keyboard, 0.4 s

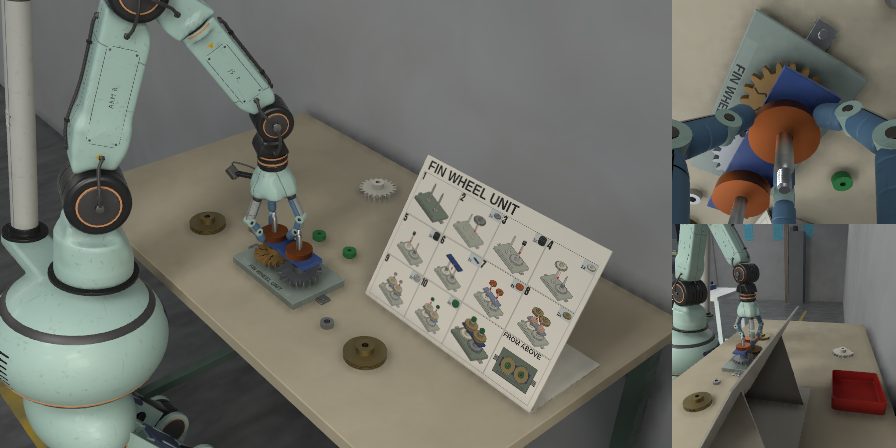R -117 947 1471, 0 100 0, 78 0 63, 50, tips 0 -32 146, 29 16 146, -29 17 146. Base. Camera 1883, 0 54 84, 100 -1 0

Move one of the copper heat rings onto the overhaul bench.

> r3 x16 thumb 0 5 -1 index -5 -2 -2 middle 6 -3 -1
